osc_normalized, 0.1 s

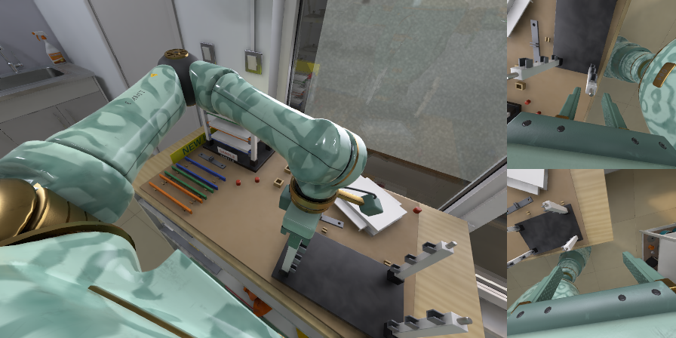R 324 -297 411, 0 0 -100, 0 -100 0, 110. L 299 71 279, 0 -1 -100, -100 -8 0, 40. Base. Head 34 45. Camera 100 46 642, 58 40 -71, 57 -82 0

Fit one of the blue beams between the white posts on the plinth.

[0.000, 0.000, 0.000, 0.000, 0.000, 0.000, -1.00, 0.024, 0.083, 0.033, 0.000, 0.000, 0.000, 0.28, 0.000, 0.000, 0.000, 0.000, 0.000]
